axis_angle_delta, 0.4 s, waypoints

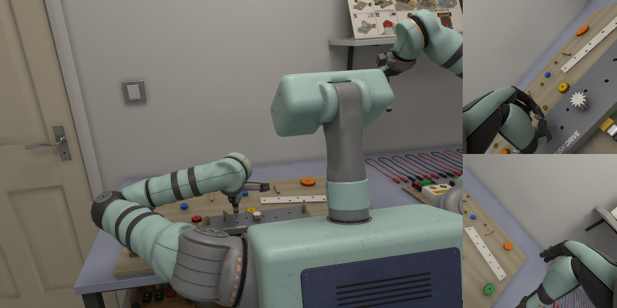R 461 -258 1188, 0 0 -100, 100 0 0, 81, tips 13 -10 103, 18 89 104, 3 90 105. L 462 139 922, 9 0 -100, -100 2 -9, 0, tips 15 -31 90, 16 -45 91, 5 -37 55. Base. Camera -299 228 1382, 93 -11 -36, -14 -99 -6

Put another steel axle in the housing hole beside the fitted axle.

right position: 0.0 0.2 0.0; rotation: 0.05 0.87 0.49 0.1
left position: 0.0 -0.4 -1.2; rotation: -0.95 -0.19 0.25 0.3; thumb: 0.1 -0.3 -0.1; index: 0.0 0.2 -0.2; middle: 0.0 0.0 0.0
base: 0.0 0.0 0.0
